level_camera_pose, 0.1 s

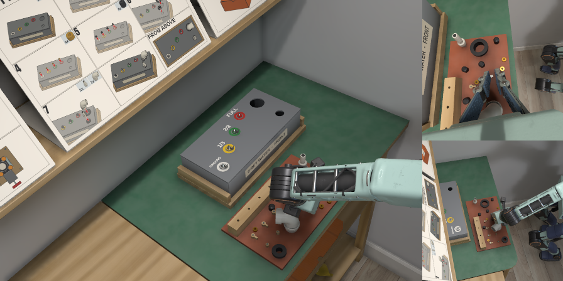R 153 1034 761, 27 85 46, 87 0 -50, 15. Base. Camera 1871, -7 71 70, 100 10 0
R538759440527585546587500450015 B500500500

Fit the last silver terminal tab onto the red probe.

R538756441525585547588500453015
